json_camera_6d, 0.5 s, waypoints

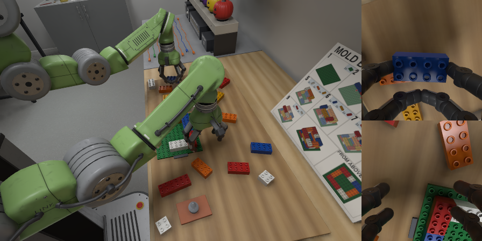R 80 63 616, 8 68 72, -91 35 -23, 77, tips 18 -46 146, 18 47 147, -18 45 147, -18 -46 147. L -38 -188 866, 10 69 72, 98 4 -17, 56, tips 18 34 146, 18 -38 146, -18 -5 140, -18 5 140. Base. Camera 1356, -9 -69 -72
{"right": {"position": [0.080, 0.063, 0.616], "rotation": [0.407, 0.642, -0.650, -0.910, 0.345, -0.229], "gripper": 0.077, "thumb": [0.018, -0.046, 0.146], "index": [0.018, 0.047, 0.147], "middle": [-0.018, 0.045, 0.147], "ring": [-0.018, -0.046, 0.147]}, "left": {"position": [-0.038, -0.188, 0.866], "rotation": [0.151, -0.723, 0.674, 0.984, 0.043, -0.174], "gripper": 0.056, "thumb": [0.018, 0.034, 0.146], "index": [0.018, -0.038, 0.146], "middle": [-0.018, -0.005, 0.140], "ring": [-0.018, 0.005, 0.140]}, "base": [0.000, 0.000, 0.000]}

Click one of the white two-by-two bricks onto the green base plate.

{"right": {"position": [0.209, 0.112, 0.552], "rotation": [-0.509, 0.654, -0.560, -0.856, -0.313, 0.412], "gripper": 0.076, "thumb": [0.018, -0.046, 0.146], "index": [0.018, 0.047, 0.147], "middle": [-0.018, 0.045, 0.147], "ring": [-0.018, -0.046, 0.147]}, "left": {"position": [-0.049, -0.079, 0.749], "rotation": [0.658, -0.582, 0.477, 0.748, 0.432, -0.504], "gripper": 0.042, "thumb": [0.019, -0.004, 0.131], "index": [0.018, 0.017, 0.121], "middle": [-0.018, 0.021, 0.121], "ring": [-0.018, -0.022, 0.121]}, "base": [0.000, 0.000, 0.000]}
